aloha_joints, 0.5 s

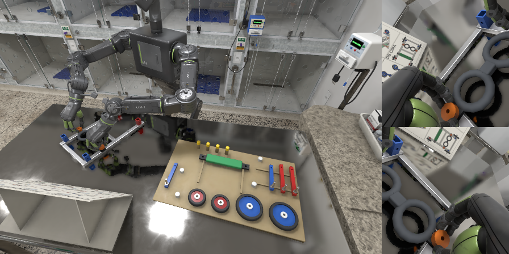R joints 73 33 -78 96 43 -70 57, 577 -96 43, 5 1 -100, 99 15 5, 20, tips 15 29 124, 24 63 125, 6 64 125, -9 40 59, -21 39 54. L joints 78 34 -84 89 59 -56 36, 592 93 43, 3 -1 -100, -90 43 -3, 20, tips 16 -28 124, 24 -63 125, 6 -64 124, -10 -40 59, -21 -40 53. Torso joints 438. Base. Camera 870 755 725, -61 -39 -69, -54 84 1
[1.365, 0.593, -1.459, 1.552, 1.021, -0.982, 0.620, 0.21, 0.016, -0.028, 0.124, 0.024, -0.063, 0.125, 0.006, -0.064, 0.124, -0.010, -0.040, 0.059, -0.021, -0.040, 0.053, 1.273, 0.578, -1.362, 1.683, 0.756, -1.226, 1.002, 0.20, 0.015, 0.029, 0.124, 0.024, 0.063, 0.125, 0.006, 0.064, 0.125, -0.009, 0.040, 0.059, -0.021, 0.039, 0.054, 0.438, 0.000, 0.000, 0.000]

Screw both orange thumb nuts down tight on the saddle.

[1.334, 0.528, -1.338, 1.196, 1.739, -1.030, -0.660, 0.06, 0.015, -0.043, 0.120, 0.023, -0.056, 0.123, 0.006, -0.059, 0.122, -0.011, -0.042, 0.056, -0.021, -0.042, 0.051, 1.254, 0.322, -1.325, 1.527, 0.564, -1.780, 1.630, 0.05, 0.016, 0.041, 0.120, 0.023, 0.056, 0.123, 0.006, 0.058, 0.123, -0.010, 0.041, 0.058, -0.021, 0.041, 0.051, 0.438, 0.000, 0.000, 0.000]
